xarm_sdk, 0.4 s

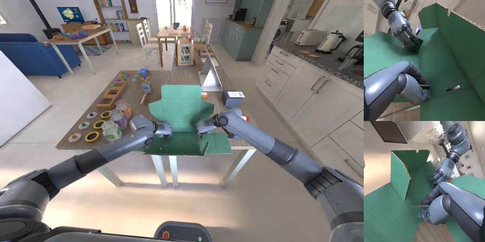R 581 -76 869, 35 6 -93, -14 99 1, 0, tips 17 37 123, 24 50 124, 6 51 124, -13 51 121. L 569 135 841, 33 12 -94, -37 93 -2, 1, tips 16 -34 124, 24 -51 123, 6 -52 125, -13 -53 122. Base. Head 4 45. Camera 129 5 1421, 70 5 -71, 7 -100 0
right.set_servo_cartesian([580.7, -75.8, 868.5, 179.5, 20.9, -172.2])
right.set_gripper_position(0)
right.move_thumb(16.6, 36.5, 123.1)
right.move_index(23.7, 49.8, 124.4)
right.move_middle(5.6, 50.6, 124.1)
right.move_ring(-12.9, 50.5, 121.3)
left.set_servo_cartesian([569.2, 134.5, 840.7, -178.9, 20.7, -157.8])
left.set_gripper_position(9)
left.move_thumb(15.9, -34.4, 124.2)
left.move_index(23.9, -51.4, 123.3)
left.move_middle(5.6, -52.3, 125.0)
left.move_ring(-13.1, -53.0, 121.9)
base.move(0.0, 0.0, 0.0)
head.move(3.9, 45.4)

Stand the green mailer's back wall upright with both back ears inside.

right.set_servo_cartesian([575.3, -76.7, 856.6, 180.2, 23.9, -172.3])
right.move_thumb(19.9, 61.9, 111.6)
right.move_index(22.8, 34.3, 117.1)
right.move_middle(5.6, 43.1, 120.1)
right.move_ring(-13.0, 45.6, 119.1)
left.set_servo_cartesian([570.6, 137.4, 834.6, -179.3, 20.5, -157.8])
left.set_gripper_position(139)
left.move_thumb(16.4, -28.1, 123.5)
left.move_index(25.0, -61.8, 124.0)
left.move_middle(5.6, -61.8, 124.7)
left.move_ring(-14.2, -62.6, 121.5)
head.move(3.9, 45.5)
